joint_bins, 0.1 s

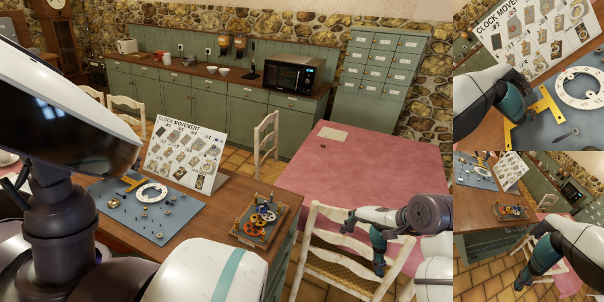R joints 10 55 26 124 75 -89 -10, 495 -456 251, 0 0 -100, 87 50 0, 119, tips 21 -14 152, 30 130 154, 6 130 155. L joints 51 50 -27 76 63 -63 -12, 789 502 87, -1 0 -100, -96 28 1, 44, tips 21 -26 153, 34 -91 155, 9 -91 154. Torso joints 542. Base. Camera -108 -245 837, 83 25 -50, 30 -95 3

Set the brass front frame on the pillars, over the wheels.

128 128 128 128 128 128 128 255 128 128 128 128 128 128 128 128 128 128 126 128 121 128 132 125 96 128 128 128 128 128 128 128 128 128 128 128 128 128
